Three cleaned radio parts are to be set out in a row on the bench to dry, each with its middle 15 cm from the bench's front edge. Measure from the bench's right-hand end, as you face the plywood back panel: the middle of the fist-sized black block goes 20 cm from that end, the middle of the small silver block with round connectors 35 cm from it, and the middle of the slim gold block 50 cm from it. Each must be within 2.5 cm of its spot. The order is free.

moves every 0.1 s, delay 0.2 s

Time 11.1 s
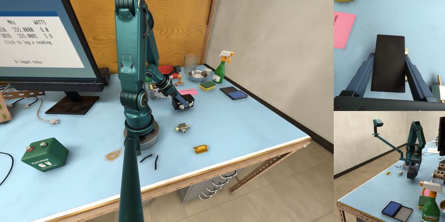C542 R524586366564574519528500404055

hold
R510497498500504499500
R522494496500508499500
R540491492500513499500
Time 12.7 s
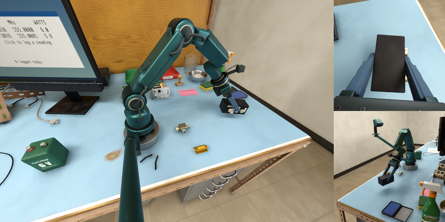C542 R586582350566575492489499401055

R537525487
R521525494
R511520498
R505514501
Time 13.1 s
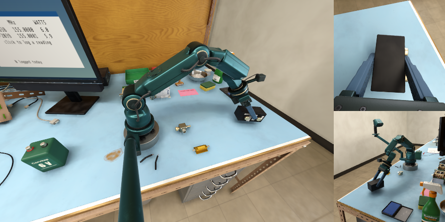C542 R603589343566574492488500401055

R502508501
R500504501
hold
hold
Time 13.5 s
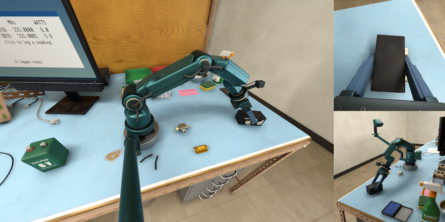C542 R605594343567574492488500401055

hold
R500501500500500500525
hold
hold
R500501500
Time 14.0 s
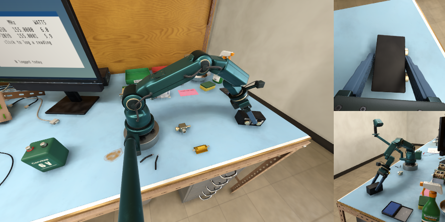C542 R605594343567574492488500401076

R499498500
R496492500
R490480501498499500500
R480466502496497500500
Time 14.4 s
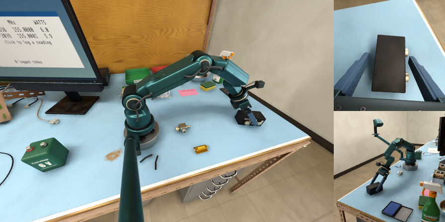C542 R604594343567574492488500401080

R471461502488490499500
R465468500477481497500
R464480498468473496490
R465490497464468496500
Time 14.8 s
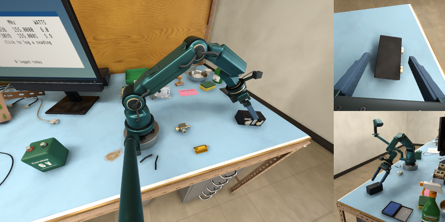C542 R596583344569572490498488401080

R468496496463465497500
R471500497465463498500
R473501497466461499500
R474502498468459501500
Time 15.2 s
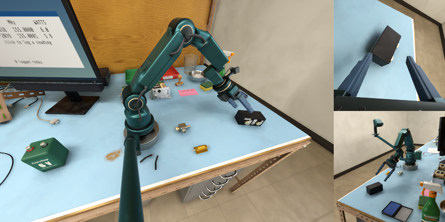C542 R585580342576564490532450420070

R474502499468458502500
R475502499469457503500
R474503499470456504500
R472505499470455507500
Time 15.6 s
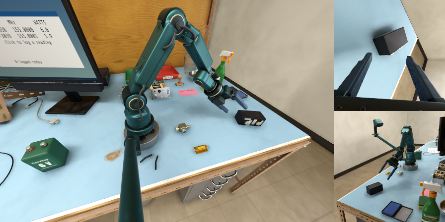C542 R578580342578563502558430459070

R468507499470454510500
R465509498470454515500
R463509496472455519500
R461508494475457522500
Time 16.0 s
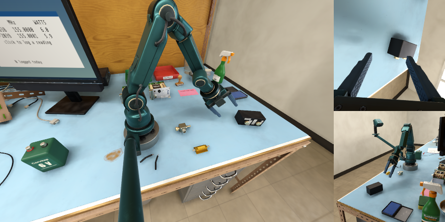C542 R568582342567572517570431518070

R459506493479459525500
R456505493483459527500
R454504493486459530500
R452504491490458532500
